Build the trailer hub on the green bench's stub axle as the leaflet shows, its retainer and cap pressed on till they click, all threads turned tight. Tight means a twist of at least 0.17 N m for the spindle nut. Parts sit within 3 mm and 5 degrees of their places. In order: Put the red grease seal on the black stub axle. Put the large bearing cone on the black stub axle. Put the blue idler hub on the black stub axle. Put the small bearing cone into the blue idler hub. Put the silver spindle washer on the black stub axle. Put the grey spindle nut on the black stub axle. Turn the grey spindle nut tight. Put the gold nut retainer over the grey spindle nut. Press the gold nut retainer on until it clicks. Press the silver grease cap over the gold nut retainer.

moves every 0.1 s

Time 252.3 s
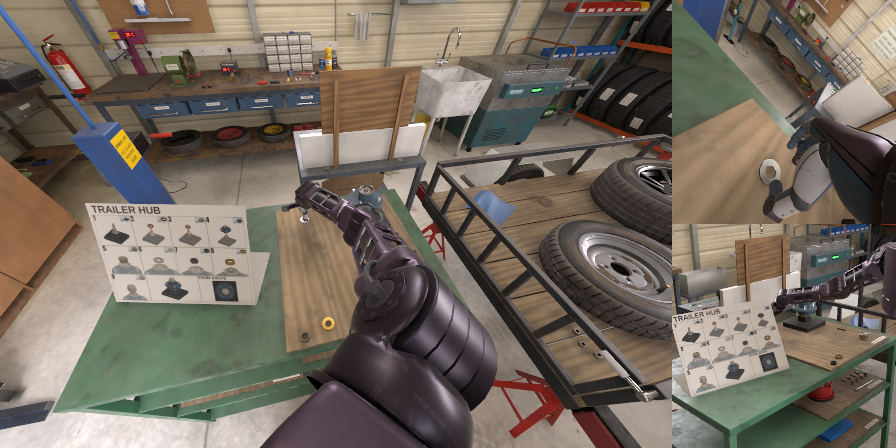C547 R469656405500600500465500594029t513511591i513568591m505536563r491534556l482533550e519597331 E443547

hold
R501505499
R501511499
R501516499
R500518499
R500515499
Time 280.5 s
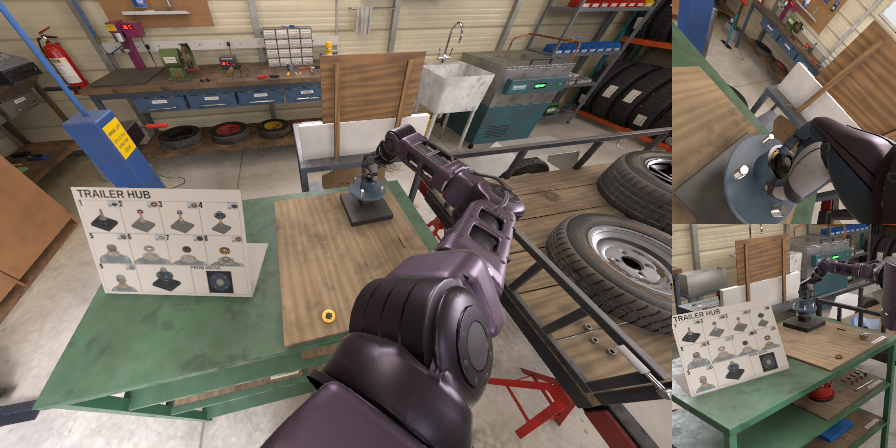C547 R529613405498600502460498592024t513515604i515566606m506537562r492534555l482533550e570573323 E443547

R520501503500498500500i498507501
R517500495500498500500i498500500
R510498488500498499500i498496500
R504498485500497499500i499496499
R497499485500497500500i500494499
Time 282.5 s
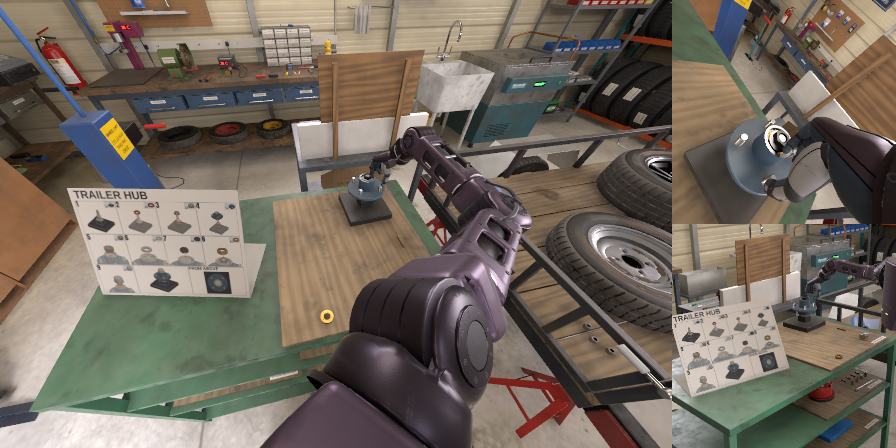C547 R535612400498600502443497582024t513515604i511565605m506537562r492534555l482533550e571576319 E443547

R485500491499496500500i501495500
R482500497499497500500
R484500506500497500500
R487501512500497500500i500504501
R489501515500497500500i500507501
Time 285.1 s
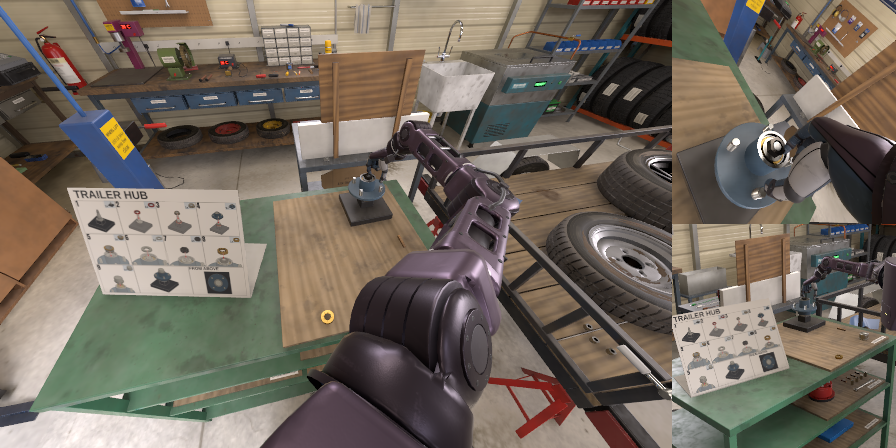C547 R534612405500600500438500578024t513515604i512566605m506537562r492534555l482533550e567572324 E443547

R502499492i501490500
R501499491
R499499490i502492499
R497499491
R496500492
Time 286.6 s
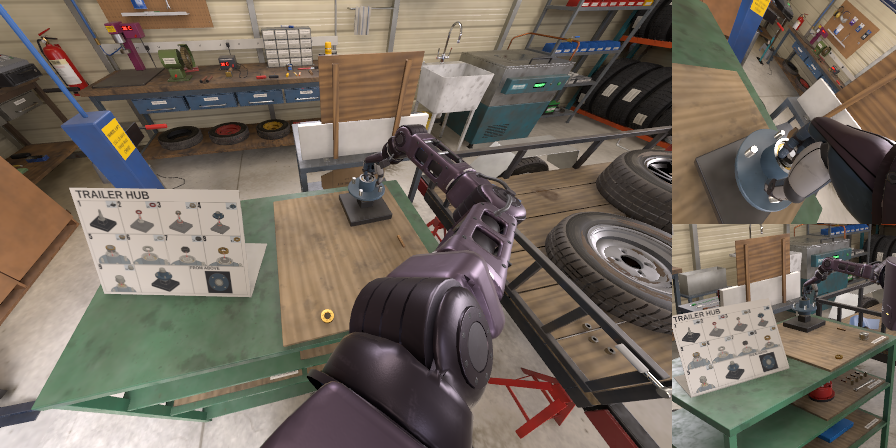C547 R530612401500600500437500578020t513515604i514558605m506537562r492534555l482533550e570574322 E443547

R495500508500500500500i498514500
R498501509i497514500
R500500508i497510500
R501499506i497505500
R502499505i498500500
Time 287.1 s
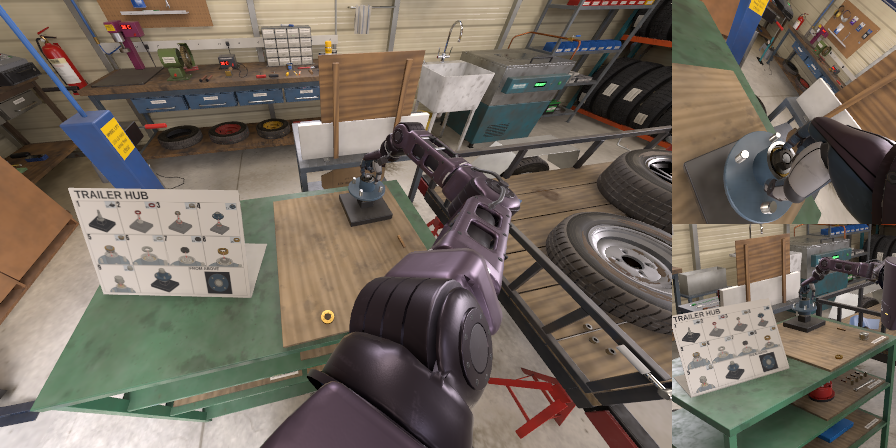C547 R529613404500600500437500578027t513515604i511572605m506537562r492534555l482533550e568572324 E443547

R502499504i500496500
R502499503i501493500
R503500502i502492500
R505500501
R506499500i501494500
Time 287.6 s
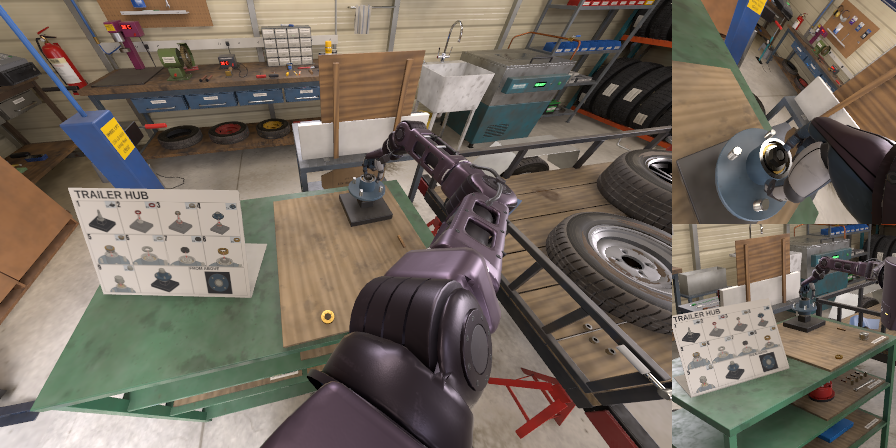C547 R532613406500600500437500578025t513515604i513568606m506537562r492534555l482533550e567571325 E443547

R506499498i501493499
R506499497i500492499
R506500495i500491499
R506499494i501490499
R505499493i501489499
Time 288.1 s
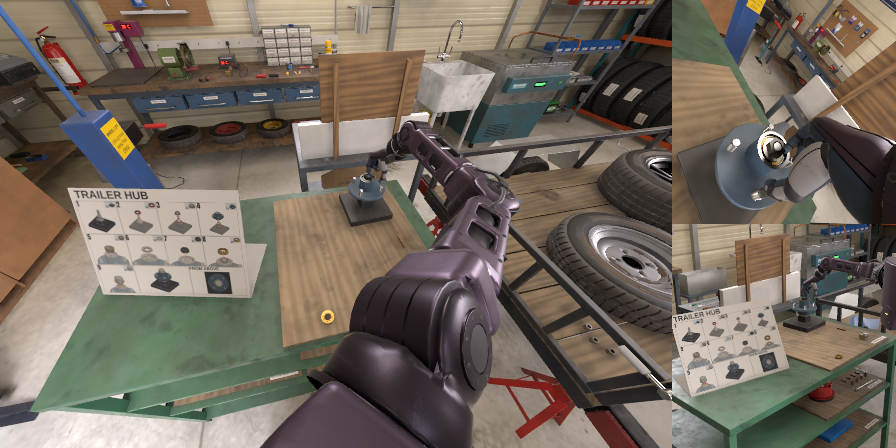C547 R534613405500600500437500578025t513515604i512568605m506537562r492534555l482533550e568572324 E443547

R503499492
R502499490i502487499
R501499489i503486499
R500499488i504483499
R499498497500500500500i504482498
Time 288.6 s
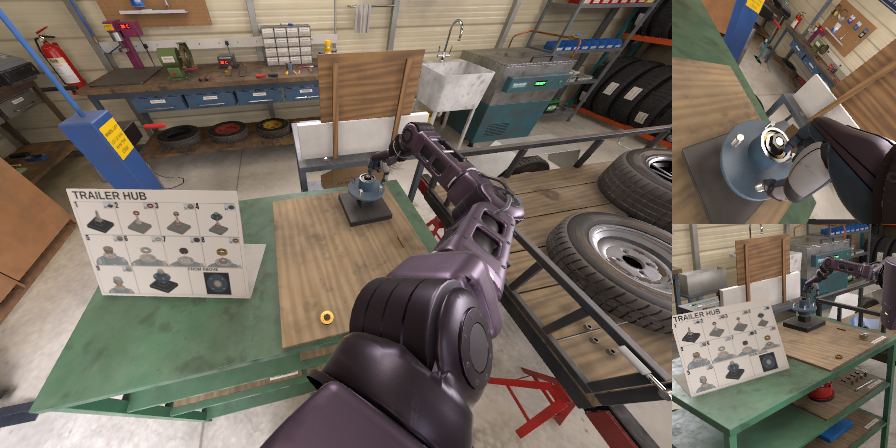C547 R535613403500600501438499579026t513515604i511570605m506537562r492534555l482533550e569574321 E443547

Ri504481498
Ri504482497
hold
hold
Ri502496499
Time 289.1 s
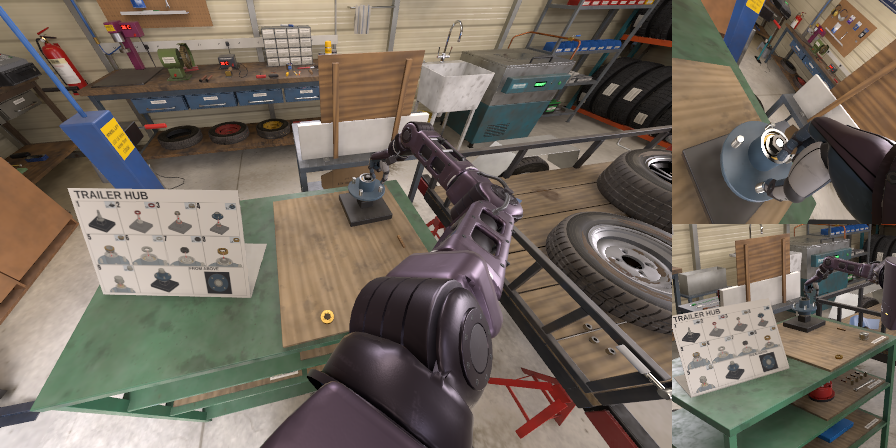C547 R535612404500600500438500578017t513515604i515551603m506537562r492534555l482533550e569574322 E443547

Rt500503500i499506502
R503501496i498506502
R506501491i498508502
R507500494500502500500i499506501
R506499501500504500500
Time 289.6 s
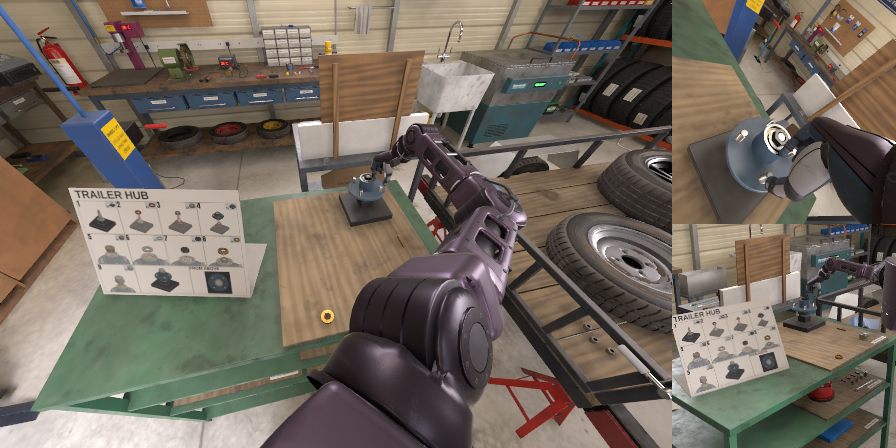C547 R538612402500600501439499579018t513518604i513560605m506537562r492534555l482533550e570576321 E443547

R500499511500505500500
R491500516500506500500
R483499515500506499500
R479499509500505499500
R479499502501504500500
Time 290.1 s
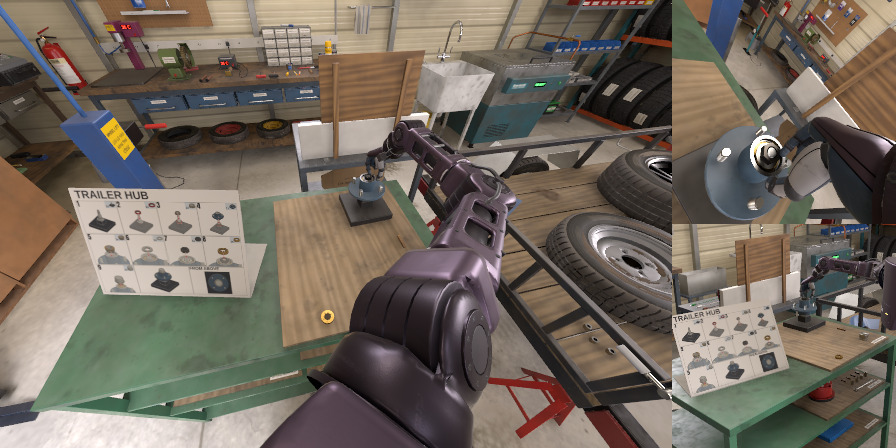C547 R532612408500600500447500585018t513518604i513561605m506537562r492534555l482533550e566571325 E443547

R483499497501504500500
R489499496
R495499497
hold
hold
hold
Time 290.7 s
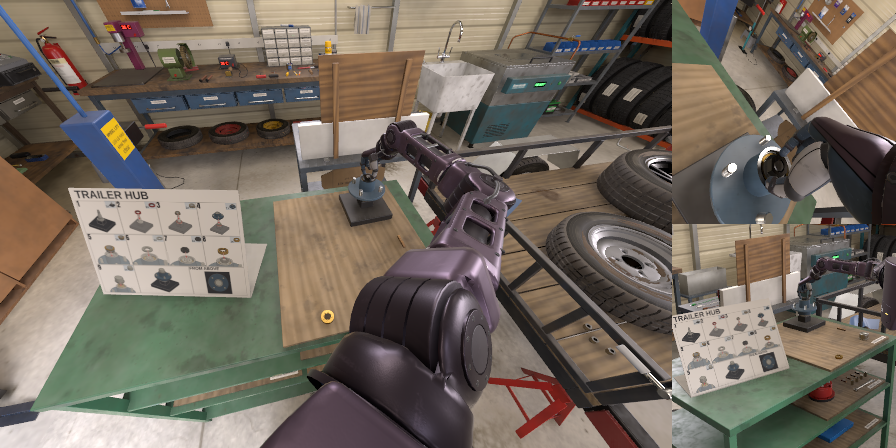C547 R528612407500600501449499586019t513518604i513561605m506537562r492534555l482533550e566571326 E443547

hold
R499500500
R499501500
R499503499
hold
hold
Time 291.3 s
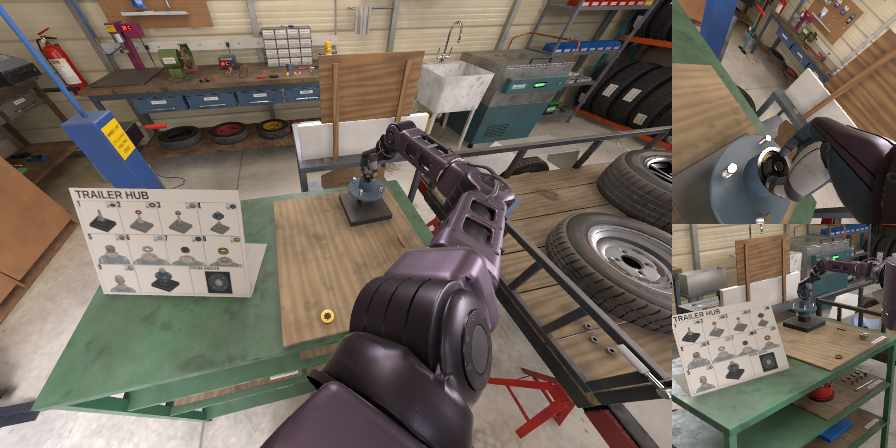C547 R528612408500600501449499586018t512518604i513561605m506537562r492534555l482533550e566571326 E443547

Rt500505501i499494500
Rt500511500i500488500
Rt501512500i501488500
Rt501508498i501493498
Rt502518493i503480492m500500498r500500498l501500499
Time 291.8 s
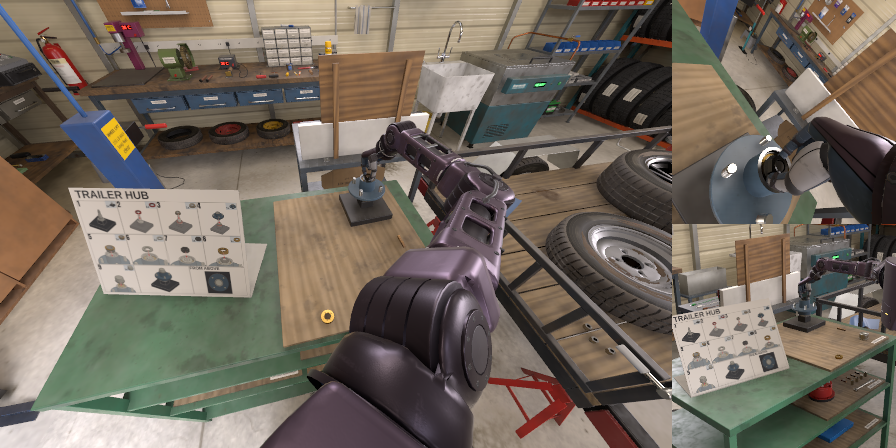C547 R528613408500600501449499586011t512522605i513555606m506537562r492534555l482533550e566571326 E443547

Rt504531485i506471484m500500497l501500498
Rt504533484i506469483r500500497
Rt504536483i507467482m500500497l500500498
Rm500500497r500500498l500500498
Rr500500498
Rm500500497r500500498l500500498
R500500499500501500500
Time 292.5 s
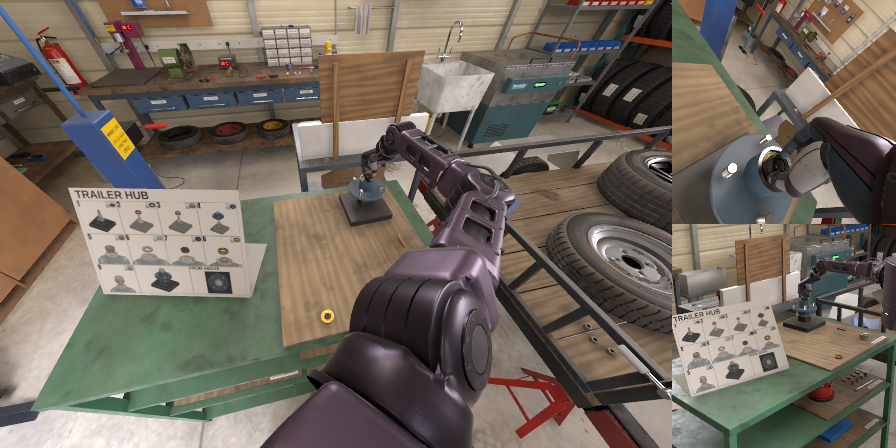C547 R528613408500600501449499586010t512524604i513554605m506537556r492534551l482533546e566571326 E443547

R500500499500508500500m500500497r500500498l500501498
R499500499500515500500
R499500499500519500500
R500500499500519500500t507535483m500501498r500501498l500501499e501495500
R500501499500519500500
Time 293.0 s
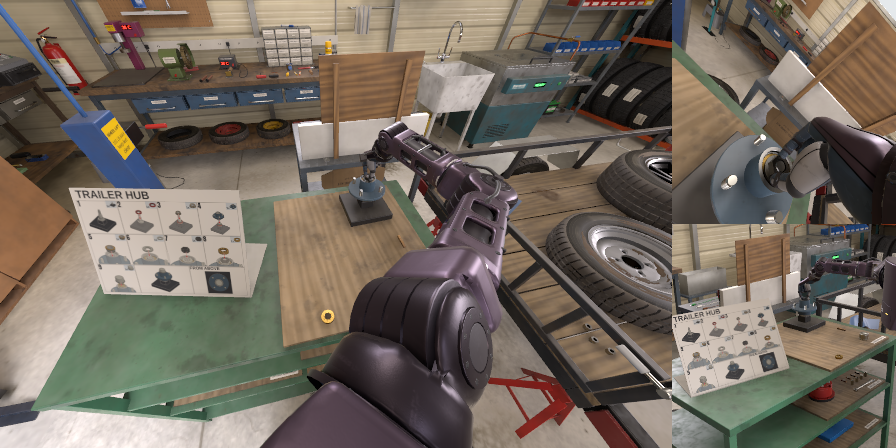C547 R528613408500600501474499597009t509524604i514554605m506537553r492534548l482535544e567571326 E443547

R500501500500520500500
R501501499500520500500
R501501499500519500500t510535482r500501499
R501501499499515500500
R501501499499510500500t512535482
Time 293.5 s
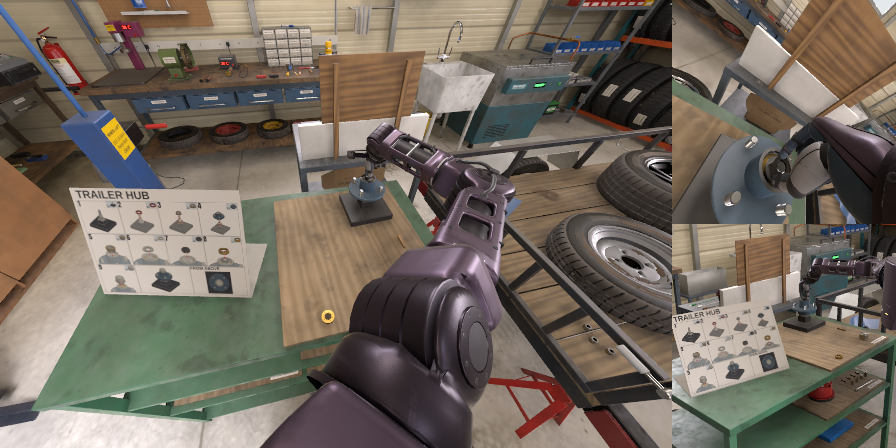C547 R528613408499600501504499600009t507524604i514553605m506538552r492535547l482535543e566569327 E443547

R501501499499508500500
R501501499499507499500
R501501499499507499500
R501501499499507499500t514535482r499501500
R501502499500507500500
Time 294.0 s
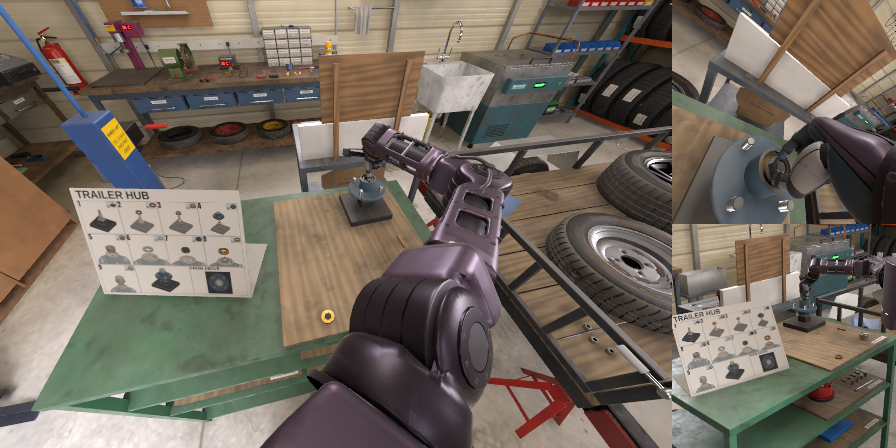C547 R528613408500600501515499599009t508524604i514553605m506538552r492535547l482535543e564567328 E443547

R501502498500507500500
R501502498499507500500
R500500499500500500500
hold
Rt514536481i506469483
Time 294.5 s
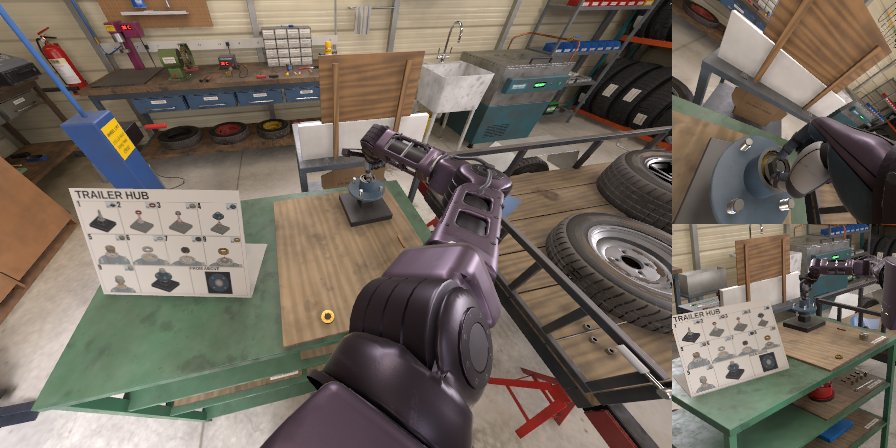C547 R528613408499600503520498598009t509524604i514553605m506538552r491536547l482535543e564567328 E443547

hold
hold
Rt512534484i506471487
Rt511532485i505476490
Rt508516496i502490498m500500502r500500501
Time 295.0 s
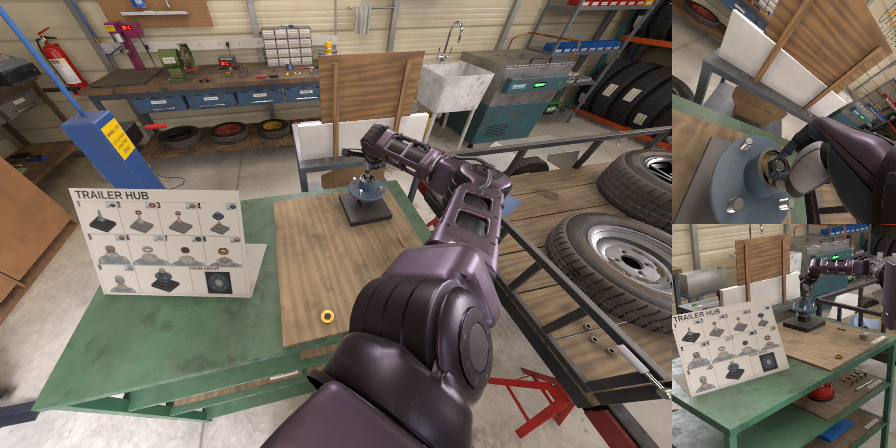C547 R528613408499600502519498598010t512524604i513554605m506538552r491536547l482535543e564567328 E443547

R499500500t504496502i500513502m500499504r500500502l500499501
Rt500472501i500531500m499500505r500499503l500500502
Rt499470499i499528499m499500505r500499504l500499503
R498501500t500470498i500526498m500501504l501498505
Rt500467497i500532496
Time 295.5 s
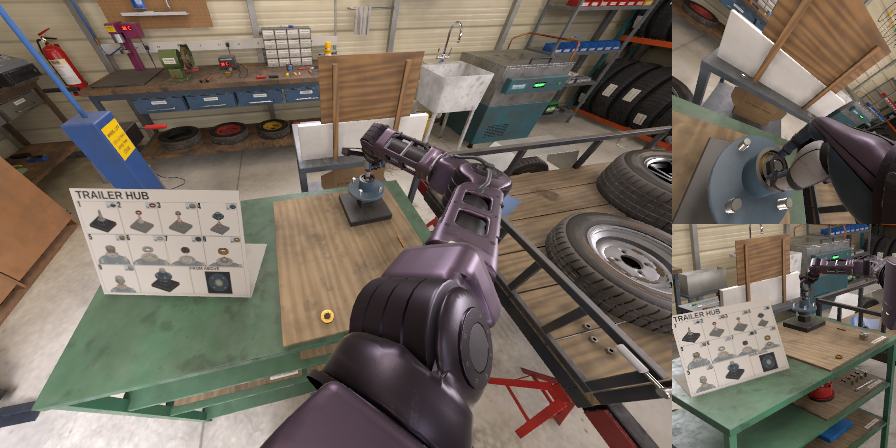C547 R528613408499600502520498598014t512522607i513558608m505537559r491535551l482534547e563567329 E443547

Rt498460493i500538493m500500502r500500502
Rt498456491i500542491m500499503
Rt501453488i501526492r500500502l500500501
Rt503461491i500498501r500499503
R498497492t503476496i499483503
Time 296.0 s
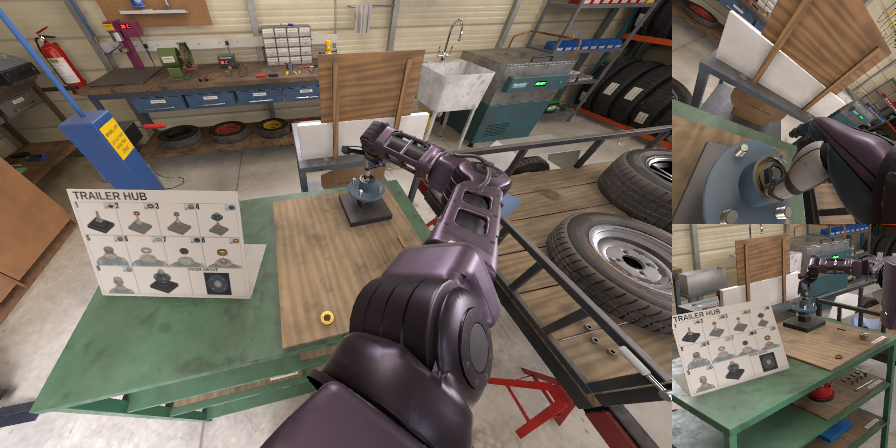C547 R528612409499600503520498598040t510513606i513594602m505537562r491534555l482533550e563566327 E443547

R498489491t502481497i499481500
R494485482501498501500t502490498i500485494
R491488470500495502500i500487488
R489498458500492504500t500509502i500493499r500500499
R487506452500489505500t500504500i500503502r501500500e522524473
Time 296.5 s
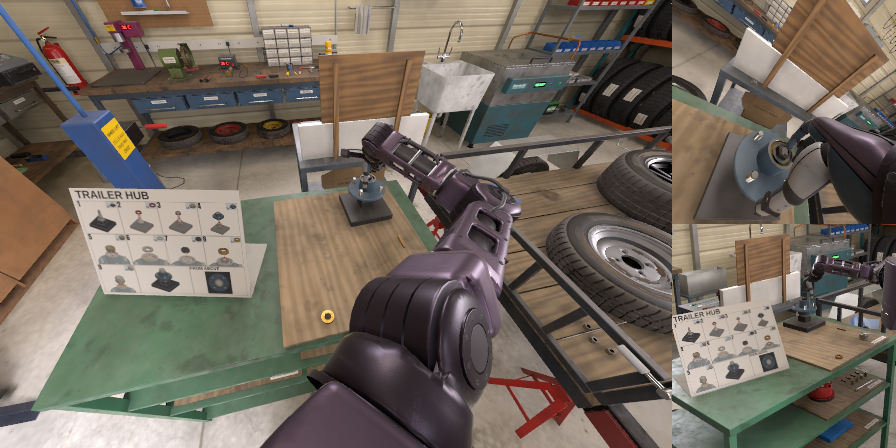C547 R525608398496600503514498599046t513495604i512570595m505537562r491534556l482533550e569574323 E443547

R486512449500487506500t500507495i501498496e524517470
R485514449499487507500t500509488i500499494e522514470
R485516450499486507500t500511487i500498494
R485518451499485507500t500510493i500498499r499500500
R485519450498484508500t501510502i502487496m500500498r499500498l500500499e512526464
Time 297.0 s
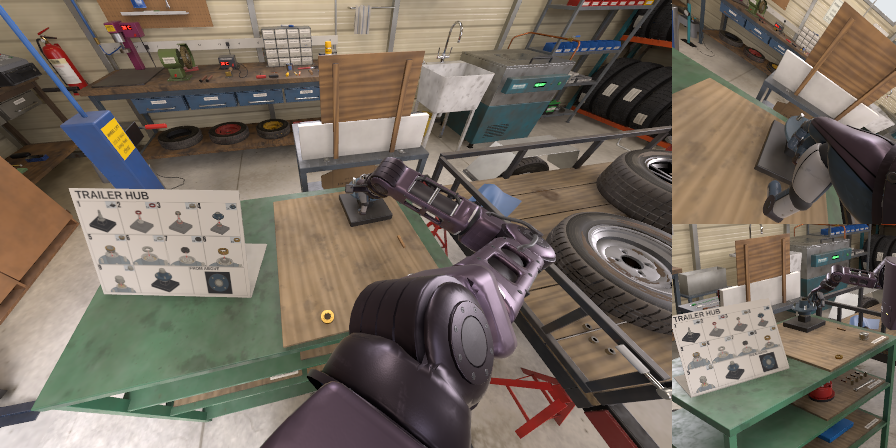C547 R517616370484599500488498599029t513512593i513568592m505537562r492534556l482533550e579584307 E443547

R485520450497484508500t500500499i500498500m499500500r499500500l501500500e511522464
R485520451497484508500t500505496i501496498m500500499r500500499e508520464
R485521452497484508500t499497495i499506501m500500501r500500501l500500501e505522462
R484521452497484508500e499527460
R484521452496484508500e499521463
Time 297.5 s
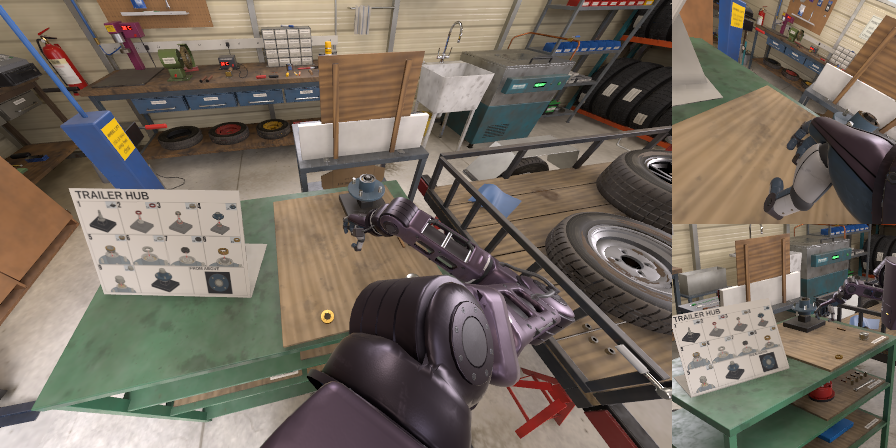C547 R510627345472595489461499592027t513513590i513567591m505537562r491534556l482533550e582597288 E443547

R484521452496485507500t500498500
R485521453496486506500e502507469
R485522453495486506500e497513467
R485522453495487505500e495512468
R485521455496488505500
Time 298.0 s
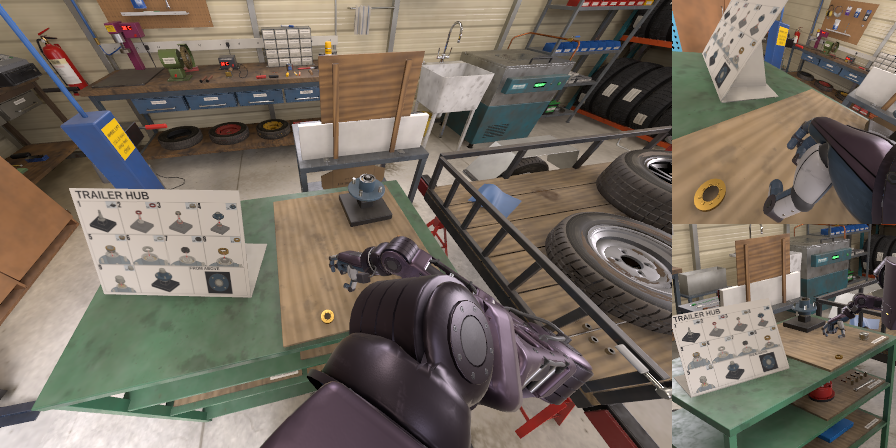C547 R503638321467591475440500580029t513511590i513568591m505537562r491534556l482533550e582603270 E443547

R486519458497490504500
R489515466497494502500
R492511476498497501500
R494506486
hold
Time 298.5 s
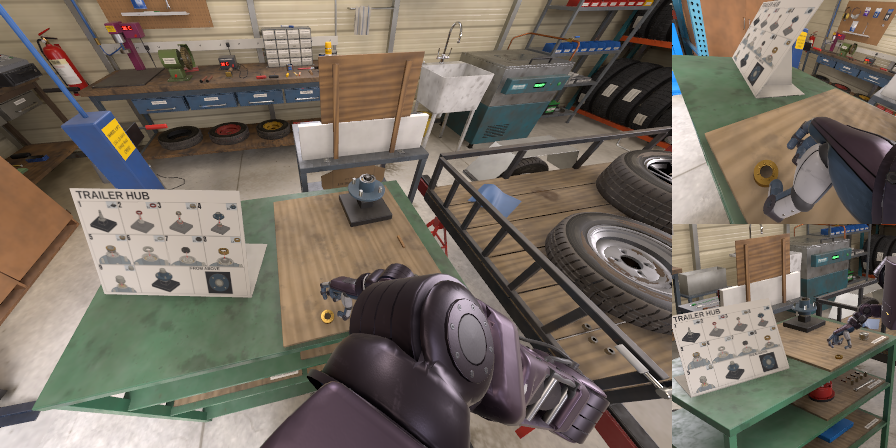C547 R499644308466589470434500575029t513511590i513568591m505537562r491534556l482533550e581604261 E443547

hold
hold
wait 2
R499501501
hold
hold
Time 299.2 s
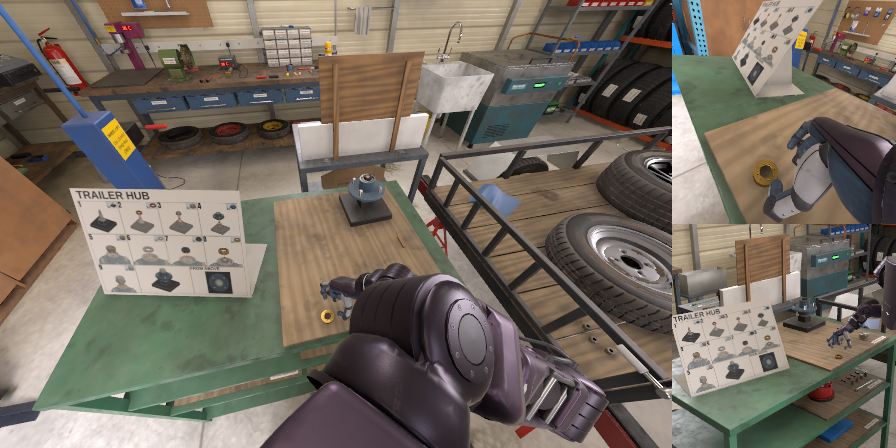C547 R499644308466589470434500575029t513511590i513568591m505537562r491534556l482533550e581604261 E443547

hold
R496504496
R494510493
R492515491
R492518492
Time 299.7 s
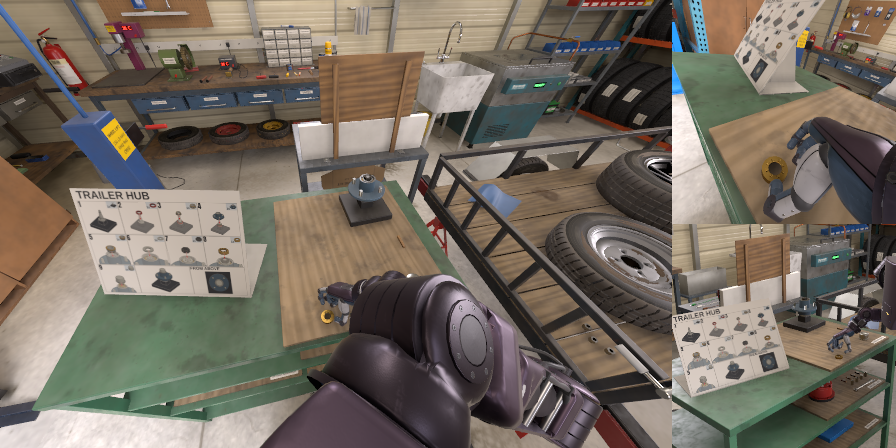C547 R497648305466589470434500575029t513511590i513568591m505537562r491534556l482533550e579606259 E443547

R494516495
R496511497
R498506499
R499502499
Rt500503500i500494500
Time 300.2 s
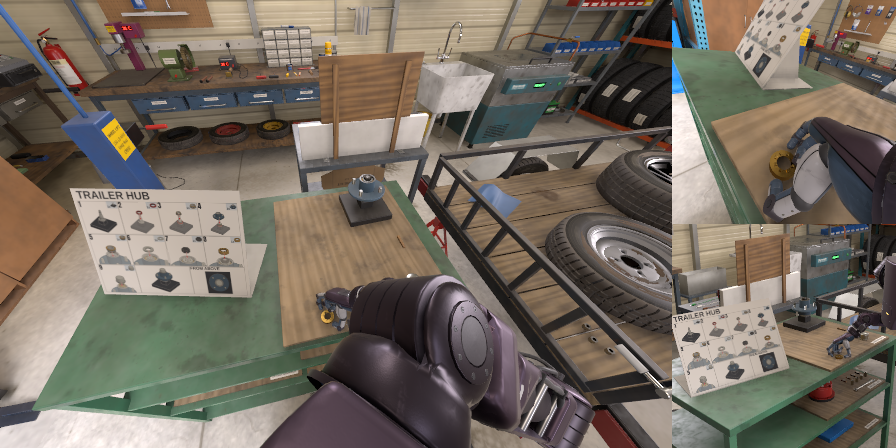C547 R496652305466589470434500575028t513512590i513568591m505537562r491534556l482533550e577608257 E443547

Rt501511500i501488500
Rt501511500
Rt501509500i501488500
Rt499499500i500499499
Rt499499499i501496498m500500499r500500498l501500499
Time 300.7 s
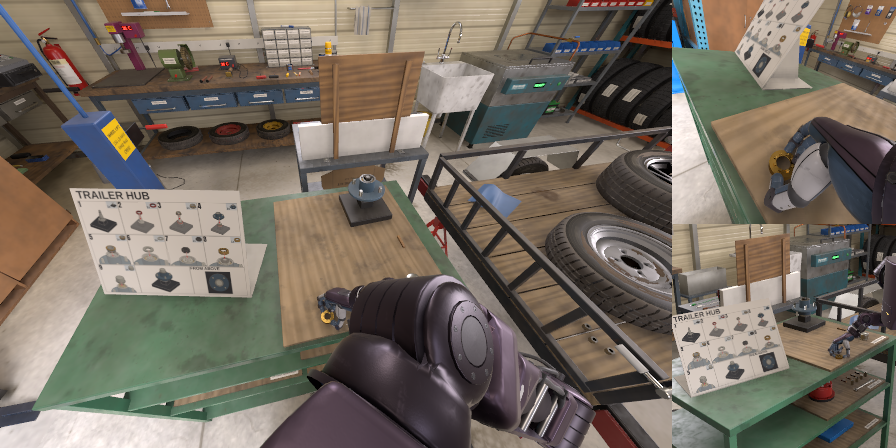C547 R496652305466589470434500575018t514517591i514558592m505537562r491534556l482533550e577608257 E443547

Rt499504498i501494497m500500497l501500498
Ri501493497r500500497
Rt500508498i501491497m500500497l501500498
Rt500508498m500500497r500500498l501500498
Ri502490497r500500498
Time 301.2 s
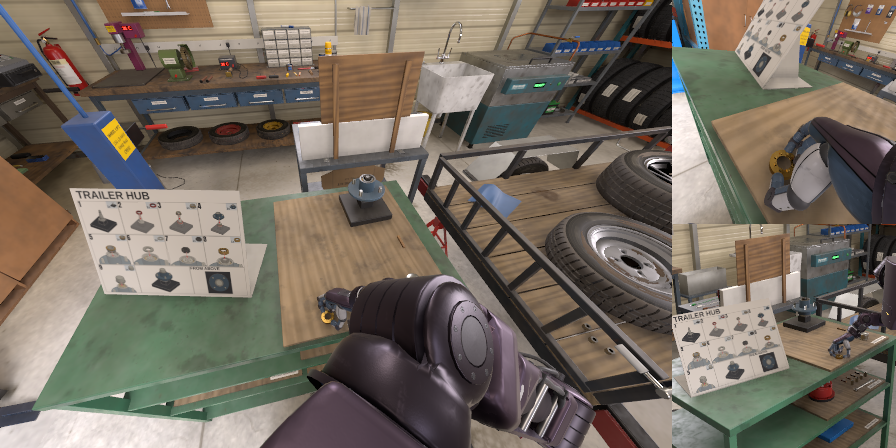C547 R496652304466589470434500575018t514518591i514558591m505537558r492534552l483533547e577608257 E443547

Rm500500497r500500498l500500498
Rr500500498l500500498
R498500500
R498496500m500500498r500500498l500501498
R499490501
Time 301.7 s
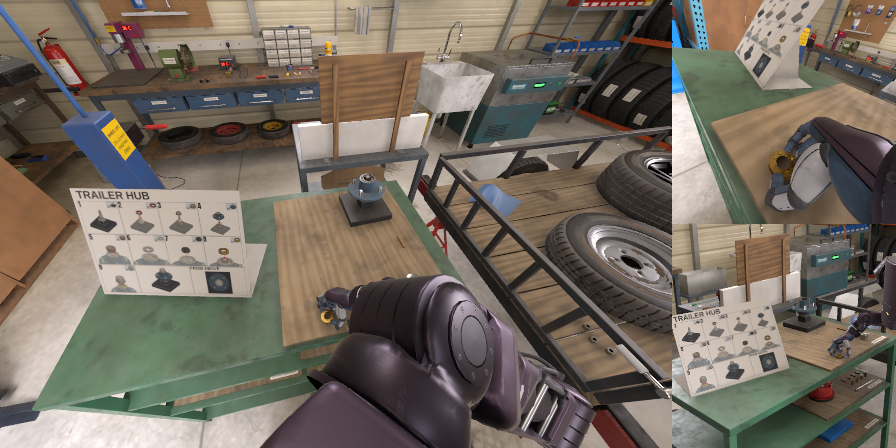C547 R496652305466589470434500575017t514518591i515558592m505537555r492533550l482533545e577608257 E443547

R500480505500501500500t500505498i500492497m500500498r500501498
R502472510500503500500t500502499i500495499m500501499l500501499
R505467521500505500500
R509465531500507500500i501494498m500500501r500502500l500501500
R511466539500509500500e505496527
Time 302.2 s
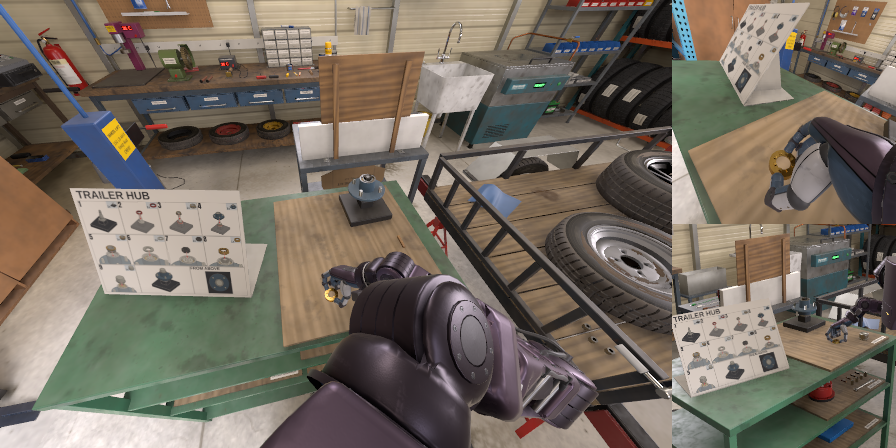C547 R499636315463589472440500580018t514518591i514559592m505538554r492535548l482535543e580605264 E443547

R512470542500510500500t500503498
R512473545501511500500t500504498i501493497
R513475546501511499500t500505498i502492497m500500499r499500499
R514478547500512499500t500506498i502491497l500500499
R514480547500512500500t500507497i502490496
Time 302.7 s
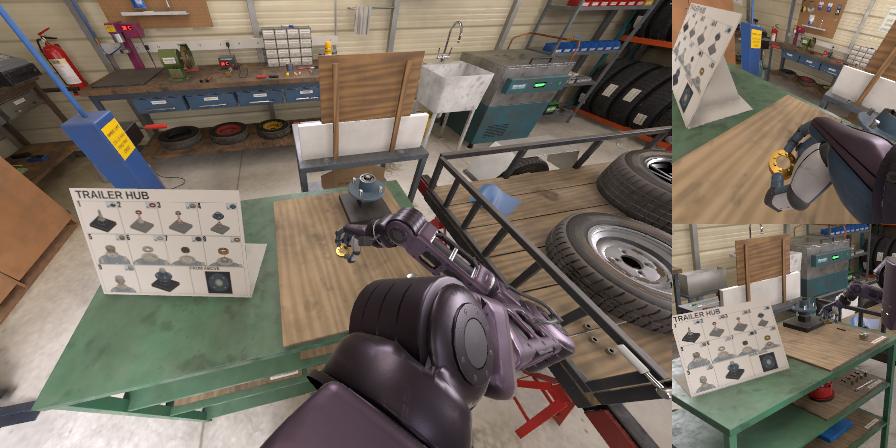C547 R506623338459589480457501590017t514518591i515558592m505537553r491536548l482535543e581602279 E443547

R514481548500512500500
R514482548501513500500
R514484548501513499500
R514486549501512499500
R514487549501512500500
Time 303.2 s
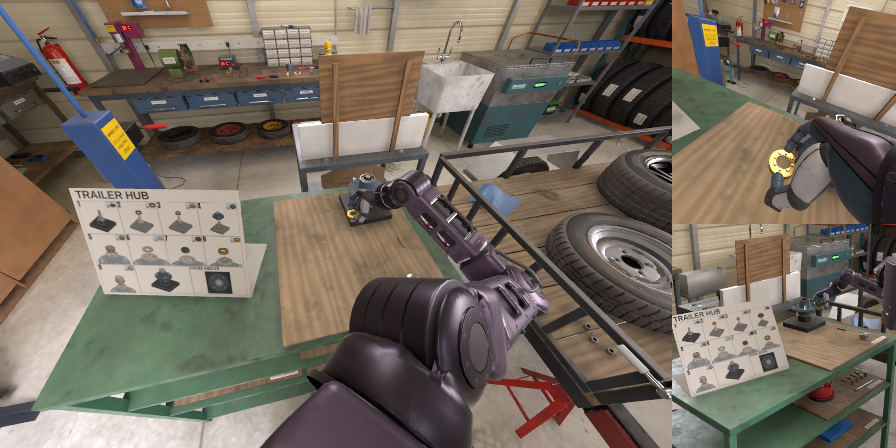C547 R514614364456589489477501597017t514518591i515558592m505537553r491536547l482535543e578598294 E443547

R515489550500512500500
R515491550500512499500
R515493551501511499500
R515495551501511499500
R516497550501510499500
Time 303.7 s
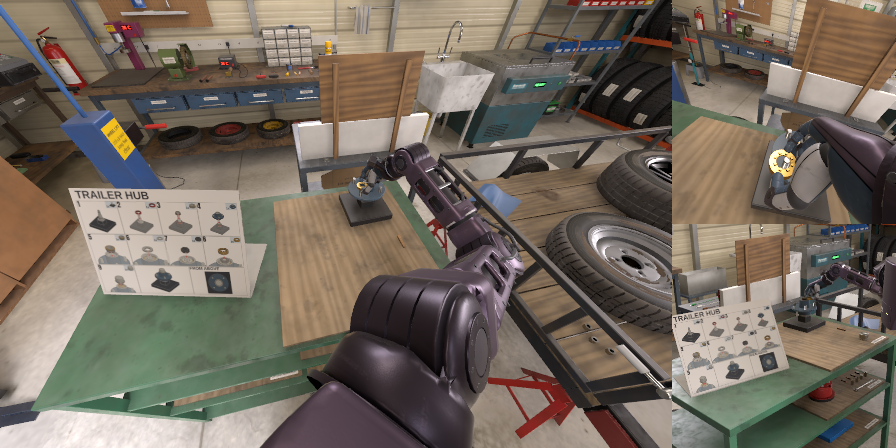C547 R522610390454589498497501600017t514518591i515558592m505537553r491536547l482535543e573592309 E443547

R515501548501509499500e488481527
R513504544501507499500
R510506534501505499500
R507506522
R503504510
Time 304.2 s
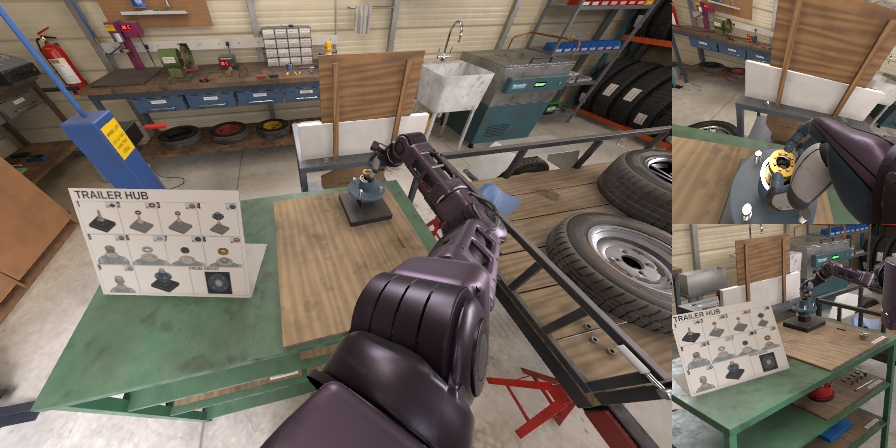C547 R527611408454589502505501600017t514518591i515558592m505537553r491536547l482535543e567584320 E443547

hold
R500500499t500504498i500492497m500501499
Rt500502499i500494498m500501500
Rm500500501l500500501
Rr500500501
Rl501500501
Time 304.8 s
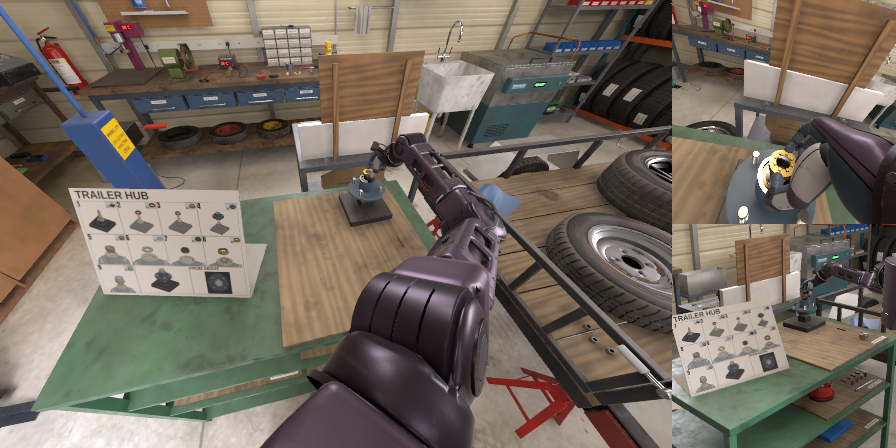C547 R528612409455589502505500600018t515518591i514558592m505538554r491536548l481535543e567584320 E443547

hold
R498499498
hold
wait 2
R499501498t499505498i501492497m500500501
R500502498t500508497i502489495
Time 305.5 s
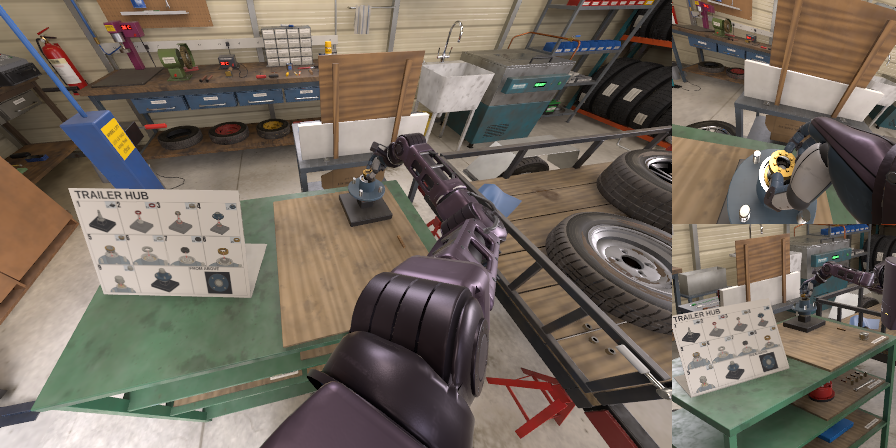C547 R527612408455589502505500600018t514518591i514558592m505537554r491536548l482535544e567584320 E443547

R500504498m500500499r500500499
R500504498l500500499
R500505498
R499505499
R499505499
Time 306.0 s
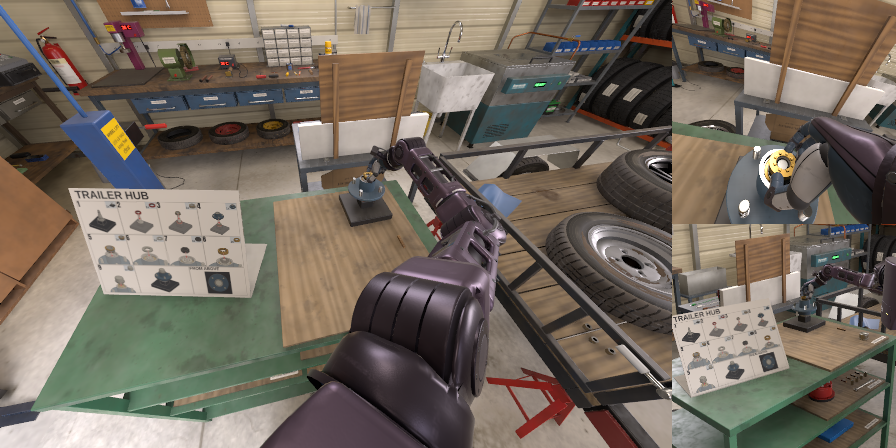C547 R528615408455589502505500600018t515518591i514558592m505537553r491536548l482535543e567585320 E443547

R499505499
R499505499
R499507499t499511496i502487494r500501499
R499508499t500513496i503485494
R499509499t500515495i503483493
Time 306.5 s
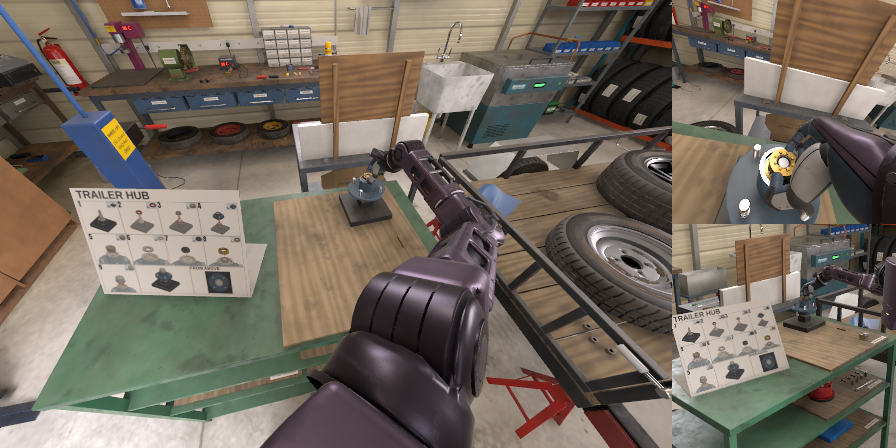C547 R528616409454589503505499600017t515518591i515558591m505537553r491536547l482535543e567586320 E443547

R499511499t500517494i503482492
R499512499t500519493i503480491
R499512499t500519493i504480490
hold
Ri503480491
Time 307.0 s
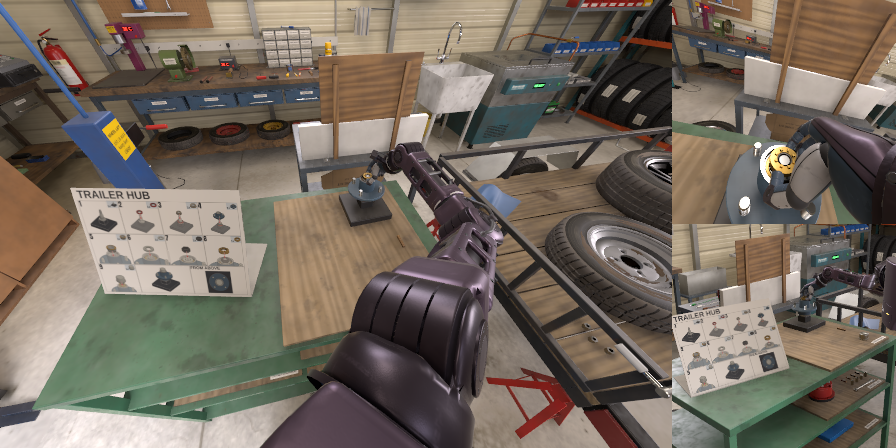C547 R528617409454589503505499600016t516519589i515557590m505537553r491536547l482535543e566586321 E443547

hold
hold
R498501501500500500500
hold
R498502501
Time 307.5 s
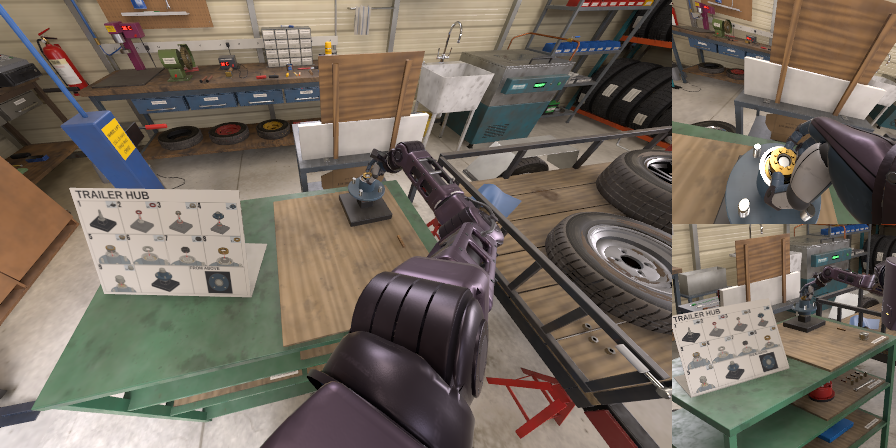C547 R528616409454589503505499600016t515519590i516557591m505538553r491536547l482535543e566586320 E443547

hold
R498500500
Rt502519492
hold
hold
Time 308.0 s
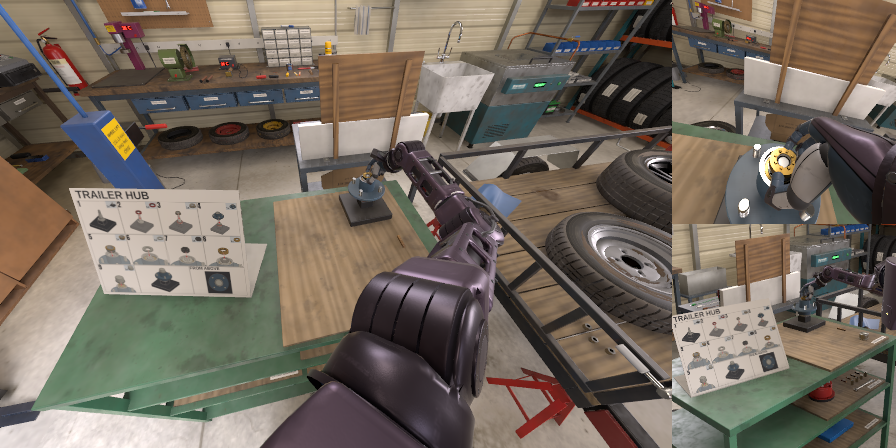C547 R528616409454589503505499600016t515519590i516557591m505538553r491536547l482535543e566586320 E443547

hold
R498500500
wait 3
Rt501512496i501487494
Rt500502499i500497499
Rt500498500i500501500
Rt499496500i500503500
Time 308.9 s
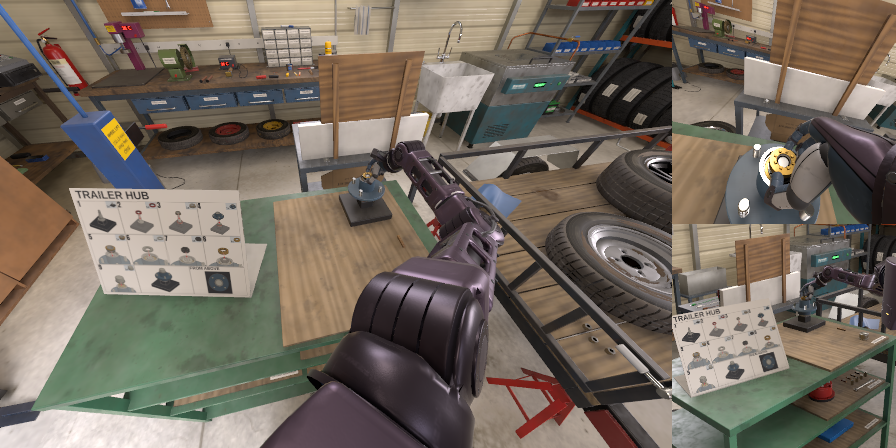C547 R528616409454589503505499600017t515519591i516559592m505538553r491536547l482535543e566586320 E443547

Rt499493500i500508500m500500501r500499501l500500501
Rt498492500i498509500m500499505
Rt498493500i498506500m500499506r500498505l501498504
Rt497494500i498501500m500499506r500499503l500499503
Rm500500504r500498504l501499505
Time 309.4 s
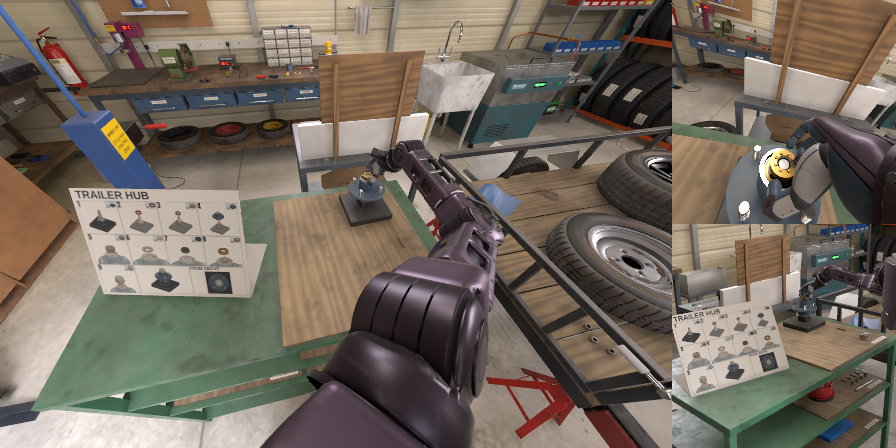C547 R527616409454589503505499600029t514510591i514567592m505536559r491534551l482533546e566586320 E443547

R499502497499500499500m500500503r500499504
R499500497t498498499l501499503
R499495498m500500503r500501503l500500501
R499492499t499500499r500500501l500500501
R498493499t501503500r500500501
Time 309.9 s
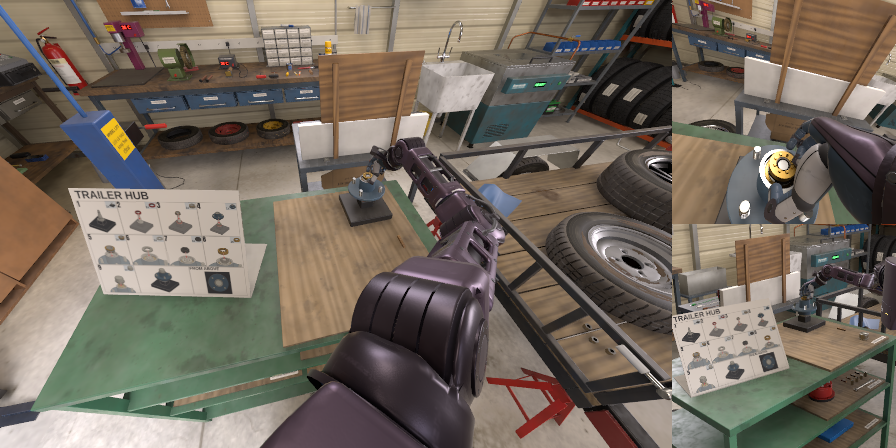C547 R527614408455589502505500600031t511508591i514566592m505536563r492534555l482533550e567585320 E443547

Rm500501500
Rm500500499
Rt502507500i501491500m500500499
Rt502513500i501488500
Ri501488500
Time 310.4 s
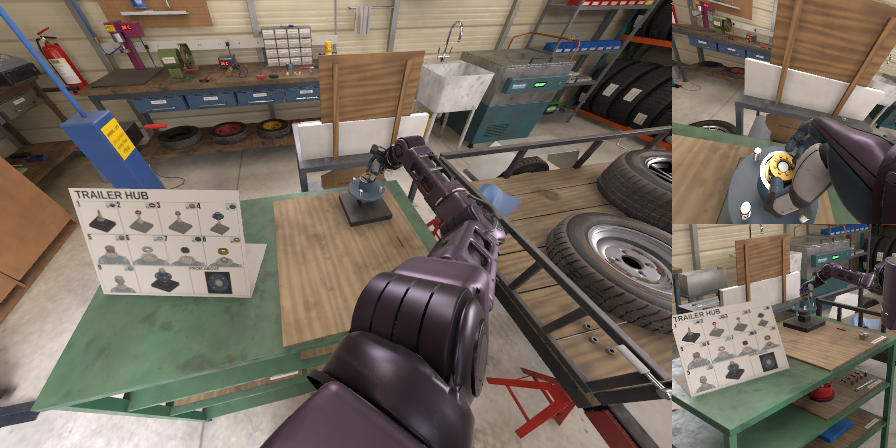C547 R527613408455589502505500600019t514516591i514559592m505536562r492533555l482533550e567585320 E443547

Ri500495500
Rt500502498i501494497r500500499
Rt500508495i503486492m500500498r500500498l500500498
Rt501517492i504480488m500500497r500500497
Rl501500498
